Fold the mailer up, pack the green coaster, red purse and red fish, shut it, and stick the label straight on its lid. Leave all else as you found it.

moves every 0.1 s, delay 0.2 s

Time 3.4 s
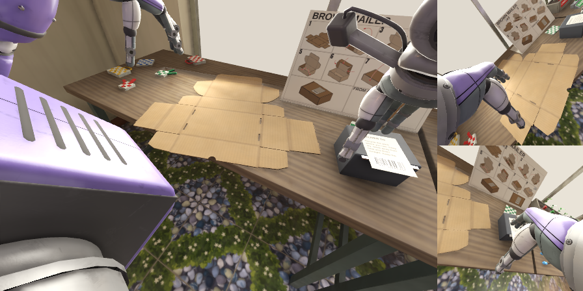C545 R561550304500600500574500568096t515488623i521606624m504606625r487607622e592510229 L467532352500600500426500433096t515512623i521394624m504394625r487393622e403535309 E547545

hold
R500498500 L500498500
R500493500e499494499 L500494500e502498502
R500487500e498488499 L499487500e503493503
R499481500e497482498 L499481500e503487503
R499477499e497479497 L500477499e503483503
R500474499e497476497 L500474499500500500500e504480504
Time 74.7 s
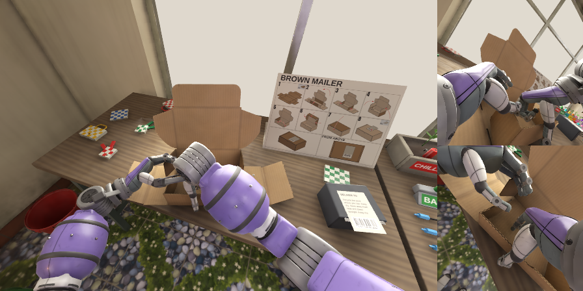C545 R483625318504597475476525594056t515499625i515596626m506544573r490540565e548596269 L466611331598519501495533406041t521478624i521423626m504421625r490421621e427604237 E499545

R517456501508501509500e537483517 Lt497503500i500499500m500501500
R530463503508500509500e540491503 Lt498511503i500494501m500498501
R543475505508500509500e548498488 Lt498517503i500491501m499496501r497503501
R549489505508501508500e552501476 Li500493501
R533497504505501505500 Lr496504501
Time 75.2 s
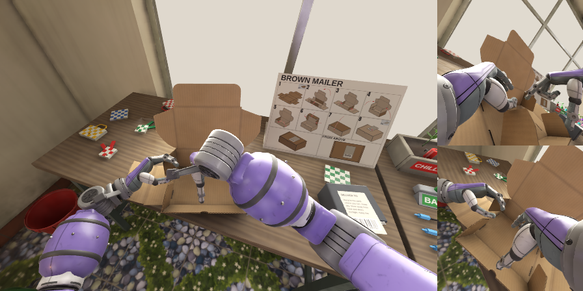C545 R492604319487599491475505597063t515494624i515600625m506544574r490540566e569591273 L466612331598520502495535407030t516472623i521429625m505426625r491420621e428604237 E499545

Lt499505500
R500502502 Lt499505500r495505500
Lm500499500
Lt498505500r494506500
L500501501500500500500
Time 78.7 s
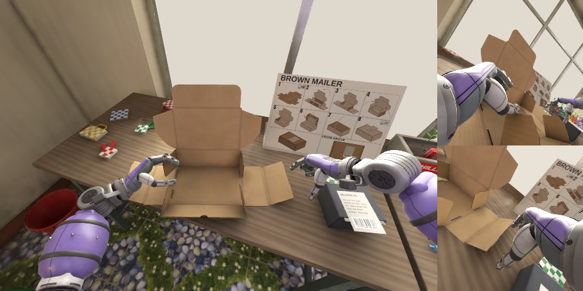C545 R567616326479598500476494597063t515494624i515600625m506543574r490540566e618568236 L466611331598519502496534406045t515483624i521423625m504423625r487423621e428604237 E499545

Rt500495499i505504499m498555541r497550552 Lr494503501
Ri502502499m499548521r498566534
Ri501503499m499529505r500544510 Lr494503501
Rm500514500r500519499
Rr500509498 Lt497505500r494502500
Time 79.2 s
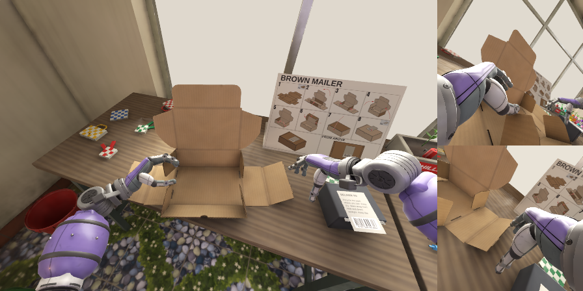C545 R567616326479598500476494597096t515488623i520602625m504597626r487593624e618568236 L466611331598519502496534406045t515483624i521423625m504423625r487423622e428604237 E499545

hold
hold
Rr500501500
hold
Lr494502499
hold
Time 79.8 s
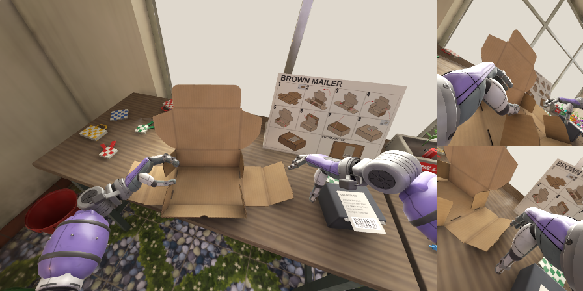C545 R567616326479598500476494597096t515488623i521603625m504606626r488607621e618568236 L466611331598519502496534406045t515483624i521423625m504423625r487423622e428604237 E499545

Lt497505501
hold
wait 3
Lt497504499r494503501
hold
hold
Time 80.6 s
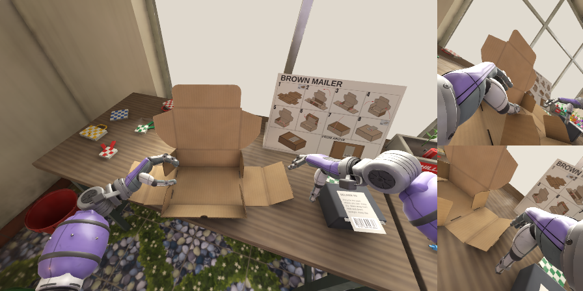C545 R567616326479598500476494597096t515488623i521603625m504606626r488607621e618568236 L466611331598519502496534406046t515484625i521423625m504423625r487422621e428604237 E499545

Lr495503500
hold
hold
hold
hold
Lt496504500
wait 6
Lr495503499
hold
hold
hold
hold
Lr495502501
Lr495501501
hold
hold
hold
hold
Lt497504499
Lr494503500
hold
hold
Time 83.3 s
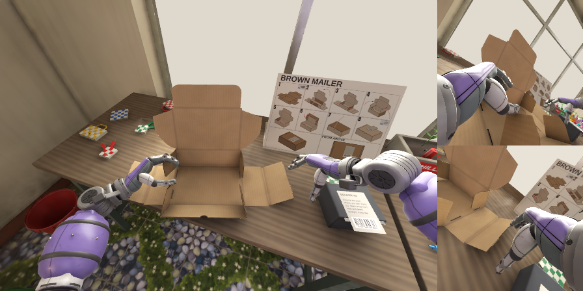C545 R567616326479598500476494597096t515488623i521603625m504606626r488607621e618568236 L466611331598519502496534406045t515483624i521423625m504423625r488422622e428604237 E499545

Lt497504500
hold
Lt497503501
hold
hold
Lt498503500
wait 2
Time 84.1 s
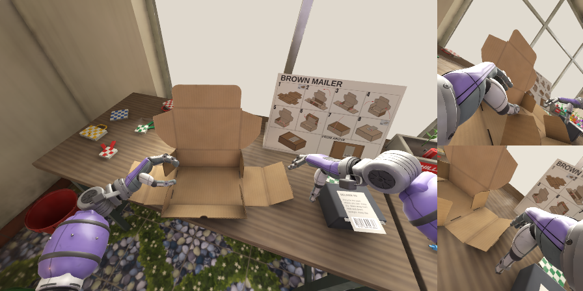C545 R567616326479598500476494597096t515488623i521603625m504606626r488607621e619568236 L466612331598519502496534406046t514484625i521423625m504423625r488422622e428604237 E499545

Lt498502500r494504500
hold
hold
Lt499502500
hold
hold
Lr494502499
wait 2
Lr494502500
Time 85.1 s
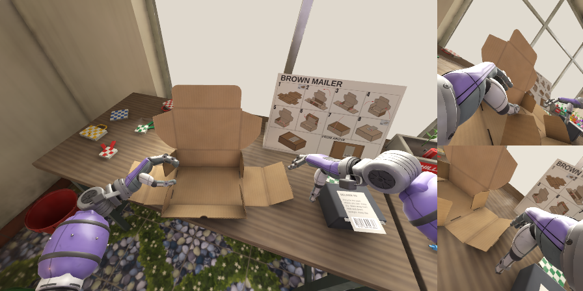C545 R567616326479598500476494597096t515488623i521603625m504606626r488607621e619568236 L466612331598519502496534406045t515484625i521423625m504423625r488423621e428604237 E499545

Lt499502500
Lr494502501
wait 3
Ri500503499m500499500
Ri499503499m500482499r500492501
Ri497502499m500455486r500462497
Ri495501499m502444462r502437471 Lt500501499
Rm502462455r502447450
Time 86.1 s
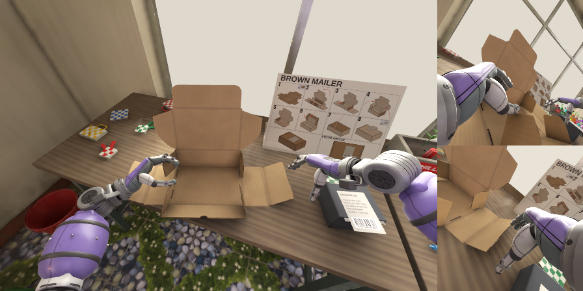C545 R567616326479598500476494597092t515488623i519605624m504583623r487592623e619568236 L466612331598519502496534406045t515484625i521423625m504423625r488422622e428604237 E499545

Rm502484469r503475454
Ri499500500 Lt500502500
Rm500498494r500501491
Rr500500495 Lt500502501
Rm500500497r500500497
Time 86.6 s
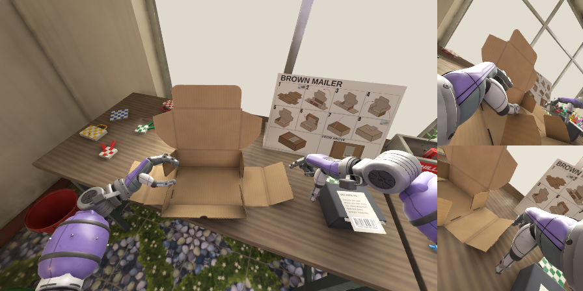C545 R567616326479598500476494597072t515488623i515606624m506544578r490540569e619568236 L466612331598519502496534406045t515483624i521423625m504423625r488422622e428604237 E499545

Lt499502501
R500498502t500510502i500495502 L505510503491503497500r494503500
R498493501t500516502i500489502 L506505506488503497500
R493489500t500515499i500488502 L507499510488502497500
R486488496t500510494i500488496 L507490513490501497500t499500500r499501500
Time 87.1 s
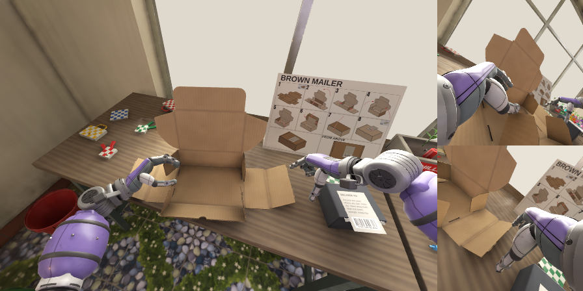C545 R567614325479598500476494597060t515497625i515600625m506544575r490540566e619567236 L467613331598519500495528404046t515484625i521423625m504423625r483424622e427604236 E499545

R481491493501500499500t500509488i500490492 L508490515491501498500t500499500r504498500
R478496493t500503494i500492489 L508491518492501500500r505498500
R477501494501500499500t500503493 L508493519492500500500
R477502494501499498500t500503497i500498499 L508494520493500500500r502499500
R476502493t500509496i501494501m500500498r500500498 L507495520493500500500
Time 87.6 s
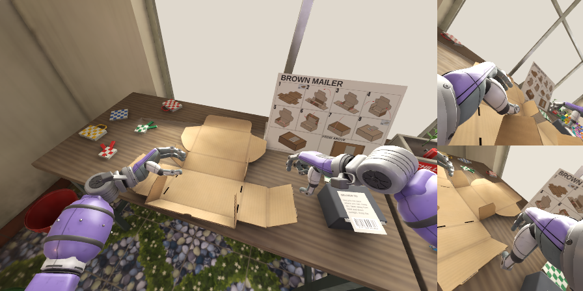C545 R557610322480598502476494597038t516510615i515583615m506544575r490540566e617571237 L472608339599516496494513401046t515484625i521423625m504423625r486423622e425601244 E499545

R476502493500500498500t500500499i500499498m500500499r500501500 L505496520493500500500
R477501493500501498500r500500501 L502492518493500500500
R477498493501501498500m500500501r500500501 L500484515493500500500
R477497493501501498500 L501481510497502503500t500504499i500495500m500495500r500495500
R477496494501501498500 L502485504504506508500
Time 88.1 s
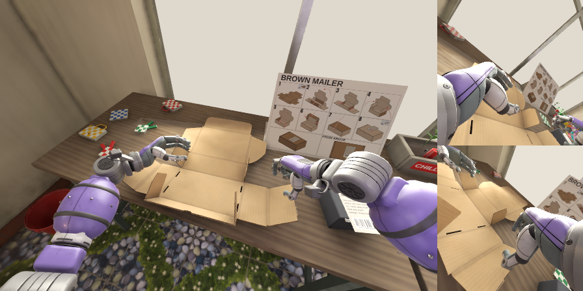C545 R544611319484599503476493597036t516512612i515581613m506544574r490540566e610579241 L474603349599515493493500400046t515484625i521423625m504423625r487423622e424597254 E499545

R477496494501501498500 L503493501509510511500
R477495494501501498500 L503501499510512511500
R477496494500502498500 L504505499510512511500
R477497494500502497500 L504507498511512511500
R477499493501501497500 L505507498511512511500
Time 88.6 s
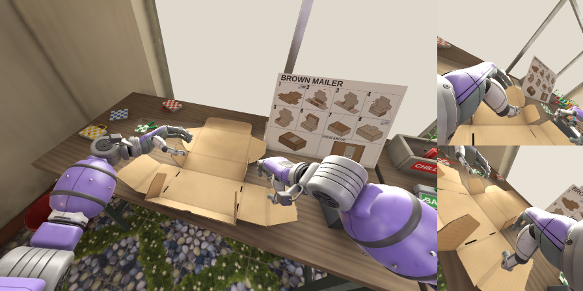C545 R532608316488599505478493597037t516511612i515582613m506544574r490540566e601587247 L475600349592534480475511404055t514488624i521418625m504418625r487418622e422592262 E499545

R477500493501501498500 L505508498510511512500
R477503493501501498500 L505507499510511512500
R478505492501501498500 L504507499511512511500
R478507491502501498500 L505508498511512511500
R478508491502501498500 L505508497511512512500
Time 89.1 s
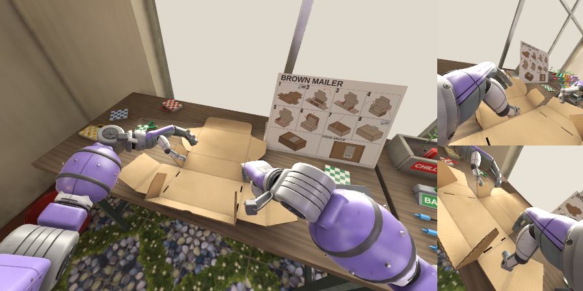C545 R520609312492599507480492598037t516511612i515582613m506544574r490540566e590593251 L477605348577556471452521415055t514488624i521418625m504418625r487418622e423587270 E499545

R480509491 L505507497510512512500
R481510491501501499500 L505506498510511511500
R481511491501501499500 L506508498511511511500
R480512490502501499500e485508497 L506508497511512512500
R481513490 L505507497511512512500
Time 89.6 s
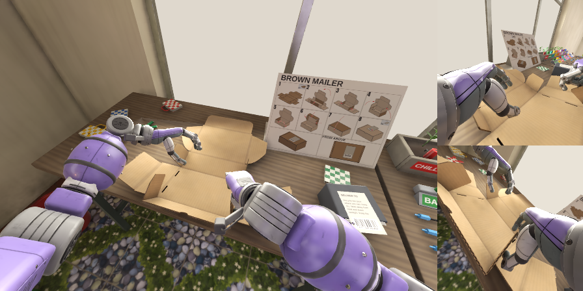C545 R509613307495599510481490598037t515511612i515582613m506544574r490540566e580599250 L479610347556577470431524432055t514488624i521418625m504418625r487418622e425583275 E499545

R483514490501500499500 L505507497510512511500
R484514490501500499500 L506508497510512511500
R484515491502501499500 L506508497511512511500
R486516493 L505508496511511511500
R489517494 L505509496510511511500
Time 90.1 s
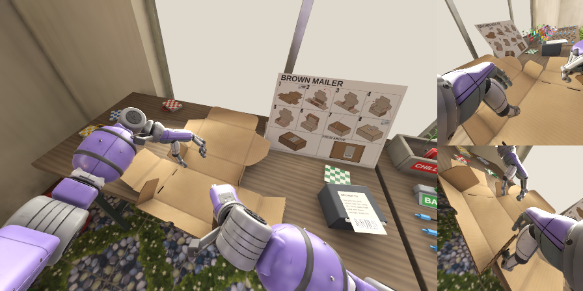C545 R500621302497599513482487598037t515511612i515582613m506544574r490540566e573603247 L481615345532592477413519455055t514488624i521418625m504418625r487418622e426581278 E499545

R493515495 L505510496510512511500
R496513497t500501499 L506511496511512511500
R498508499501500500500 L505518496510511511500
L505528496509510511500
R500501500 L504530497507508508500
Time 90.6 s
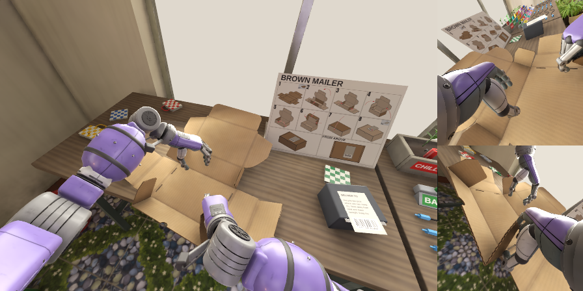C545 R497628300498599514482486597036t515512611i515582613m506544574r490540566e571604244 L483621344509599491403506477055t514488624i521418625m504418625r487418622e427581278 E499545

L502523498
Rt500500501 L500518498
Rt500499501 L500515498500500500500
L499517498t501499501m500499501
hold
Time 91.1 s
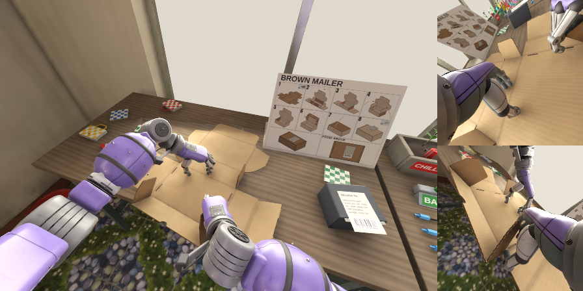C545 R497628300498599514482486597036t515512612i515582613m506544574r490540566e571605244 L484630344501600498401501484055t515489623i521419625m504419625r487418622e429583278 E499545

Lm500498501
Li500498500m500497501
Lt500497501
R500493503
R501482505e498498511
R503470507e497496516 Lt500497501i500498501m499496502e499503497
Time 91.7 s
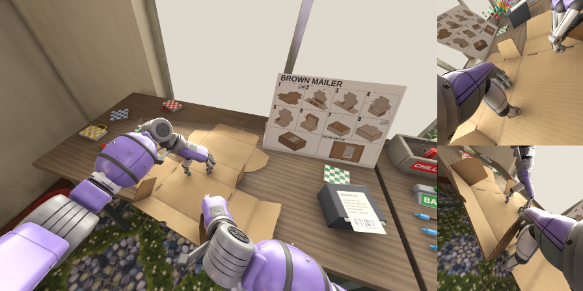C545 R497628300498599514482486597036t515512612i515582613m506544574r490540566e570605245 L484630344501600498401500485055t515489624i521419625m504420625r487418622e430582279 E499545

R506462509e494495519 Li500497501
R507460513497500500500e490494524 Lt500496501
R508465517492500500500e487492528 Lm499495501
R511474518489499499500 L499514498
R516488513488498497500 L499506498i500497500
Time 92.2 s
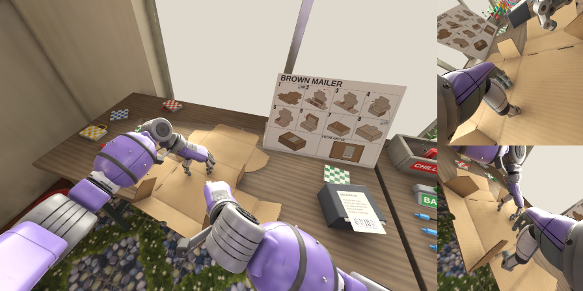C545 R499611304497599511483489598036t515512612i515582613m506544574r490540566e567602256 L484630344500600499401500485054t515489625i521419626m504419625r487418622e429582279 E499545

R515496507491498497500 L499497499
R508499503496499498500 L500486499t501498500
L501470500t500501500i500501500m500499501
L502456499500499499500t500502499i500502500m501502500
L506453496m501503499
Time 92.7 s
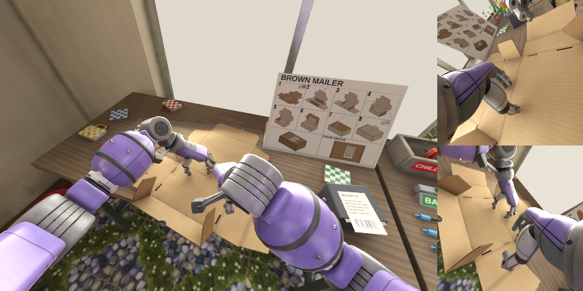C545 R505605308501600496480504598036t515512612i515582613m506544574r490540566e566599260 L484625343501600497401500485055t515485625i521416626m503415626r487418622e427580278 E499545

L513459491499499500500t500502499
L517471489499499500500
L515481490500499500500
L510489493500499500500
L504496497
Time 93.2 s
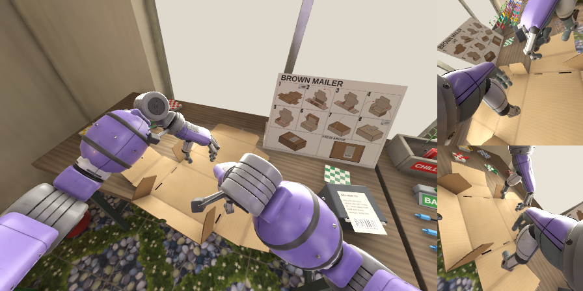C545 R505605308501600497480503598036t515512612i515582613m506544574r490540566e566599260 L489605340501600497402501483055t515488624i521418626m504418625r487418622e426577281 E499545

hold
hold
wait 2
R500500499 L501500499
L501499498
R500500499
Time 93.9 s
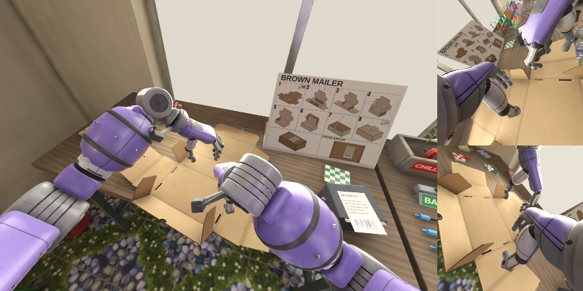C545 R505605308501600497480503598036t515512612i515582613m506544574r490540566e567599260 L491603339501600497402501482056t515489624i521418626m504418625r487418622e426577281 E499545

hold
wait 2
B500501499
B500504497
B499508493
B499512489
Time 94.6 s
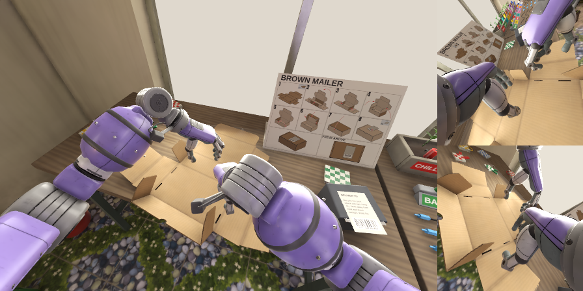C545 R505605307501600497480503598036t515512612i515582613m506544574r490540566e566599260 L491603338501600497402501482056t515489624i521418626m504418625r487418622e426577281 E499545

B499516485
B499520482
B498523479
B498526476
B498529474
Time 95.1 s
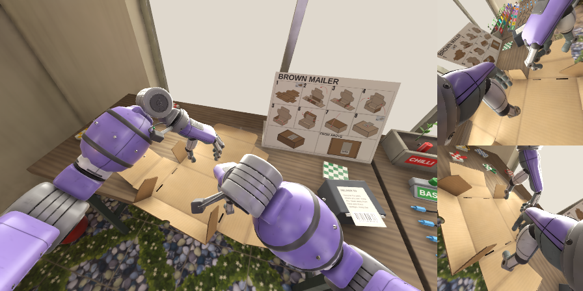C545 R505605307501600497480503598036t515512612i515582613m506544574r490540566e565599259 L491603338501600497402500482056t515489624i521418626m504418625r487418622e425577282 E499545

B498532471
B498534468
B498536467
B498537466
B498538466
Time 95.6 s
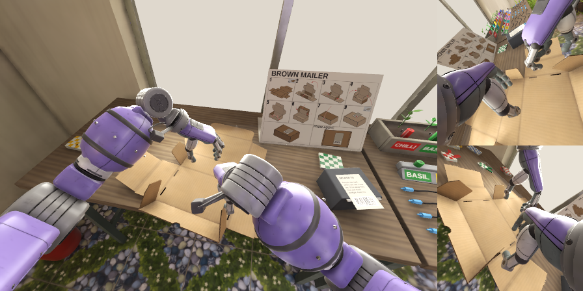C545 R505605307501600497480503598036t515512612i515582613m506544574r490540566e565599259 L491603338501600497402500482056t515489624i521418626m504418625r487418622e425577282 E499545

B497539465
B497539464
B498538465
B498538465
L500501501 B498537466
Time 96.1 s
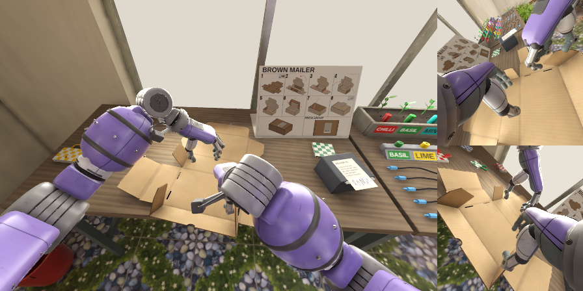C545 R505605307501600497480503598036t515512612i515582613m506544574r490540566e565599259 L491603338501600497402501482056t515489624i521418626m504418625r487418622e425577282 E499545

B498536467
B498533470
B498531472
B498528475
B498525477
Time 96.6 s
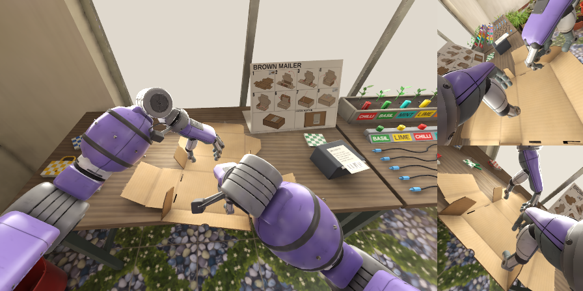C545 R505605307501600497480503598036t515512612i515582613m506544574r490540566e566599260 L491603338501600497402501482056t515489624i521418626m504418625r487418622e426577282 E499545

B498521480
B499517484
B499514487
B499510491
B500506495
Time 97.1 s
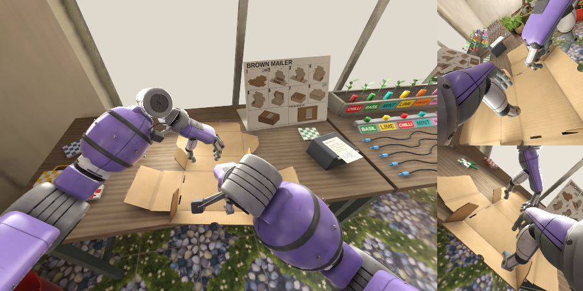C545 R505605307501600497480503598036t515512612i515582613m506544574r490540566e566599260 L491603338501600497402501482056t515489624i521418626m504418625r487418622e426577282 E499545

hold
hold
hold
hold
R500507490503500501500 L500523500501500500500
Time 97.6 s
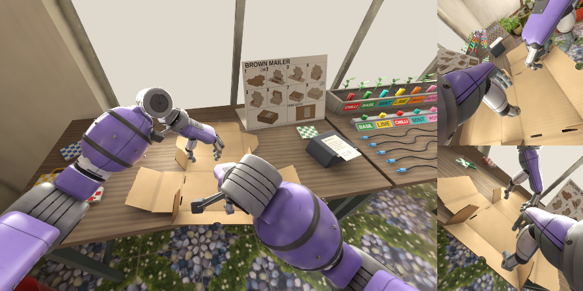C545 R505605307501600497480504598036t515512612i515582613m506544574r490540566e566599260 L491603338501600497402501482056t515489624i521418626m504418625r487418622e426577281 E499545

R501515481506500501500 L501546501
R501526472508500501500 L501558500502500501500
R501533471508500502500 L501552501
R501541482508500502500 L500538500
R500544496507500502500e521499473 L500524500
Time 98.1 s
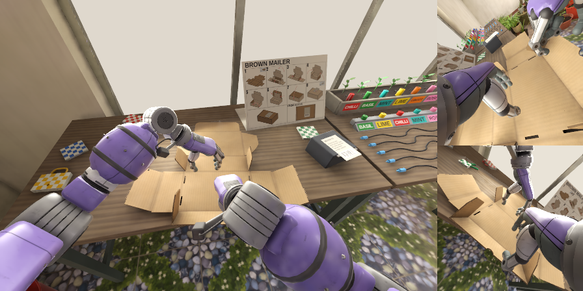C545 R505613299499600505480494598036t515512612i515582613m506544574r490540566e574603246 L491621338500600499402500482056t515489624i521418626m504418625r487418622e428584276 E499545

R500531511504500501500 L500515500
R500512520t500498503i500502503 L500512501
R500499522496500499500 L499512500
R499493519490500498500t500498503i500502503 L498512500500500501500t500498501
R499492519487500498500t500497504i500503504 Lt499497501i499498500
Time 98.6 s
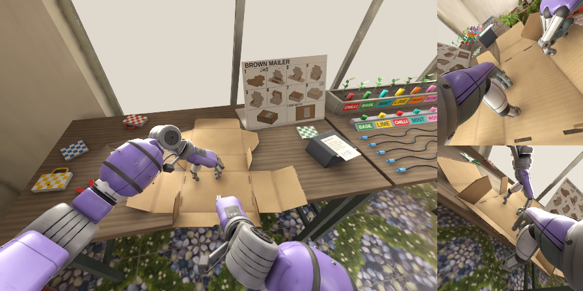C545 R505628302498599513481487597038t515510614i515583615m506544574r490540566e578602244 L492630339501600500402501482056t515490624i522420625m504418625r487418622e430585276 E499545

R499494519486500497500t500500502
R500498519486500497500t500497507i500503506 Lt499496500
R499501518486500497500t500502504i500501503 Li499497500
R499504515487500497500t501503506i500502505 Lm500501500
R499505513488499498500t502508503i500502502 Lt499496500
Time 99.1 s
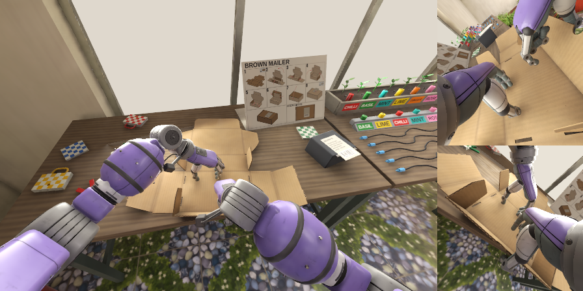C545 R505625310502599490480511597050t515501620i515588622m506544574r490540566e570600257 L492630339500600500402500483056t515490624i521419625m504418625r487418622e430585276 E499545

R498507507489497498500t498504503i500506502
R497507502490494497500t500503501 Lt499495500i499497500
R497508501t503500501
R499512500497498499500t505500500 L498512500m500501501
Rt503499500i502504500 Lt498494501
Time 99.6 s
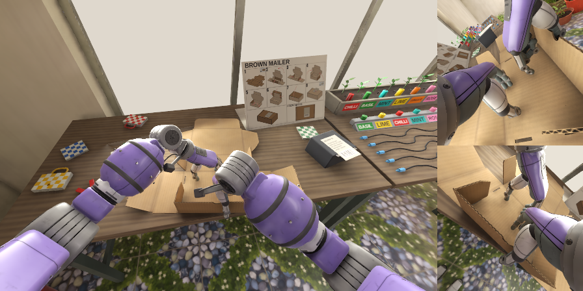C545 R504626313507596471476530593049t514504624i513592625m506544574r490540566e565598264 L492630339500600500402500483056t515490624i521419625m504418625r487418622e430585276 E499545

Rt501499500i503506500 Li499497501
R500512499i504507499
Rt500499500i504508499 Lt499496500
Ri505509499 Lt500493499i500503500m500502500
Ri505510500 Lt500486498i500507499m500504499
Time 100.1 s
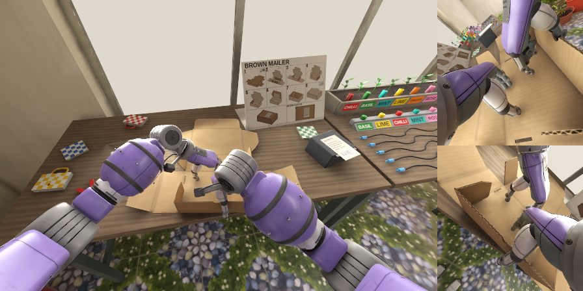C545 R504627313507596474476527593052t517500624i513590625m506544574r490540566e565598264 L492630339500600501402500482057t515490625i520417626m504418626r487418622e430585276 E499545

Rt500501501i505511500 Lt501479497i500511499m500506499
Ri506512499 L498510500t501481498i500510499m500504499
Ri506513498 L498500500t501487499i500508500m500501500
Ri506514497 L497487501499499500500t501491499i501511499m500504500r500509500
Ri506515497 L496471504496496498500t501485496i500515498m500509499
Ri505517497 L496464507493492495500t501480494i500515497m500510498
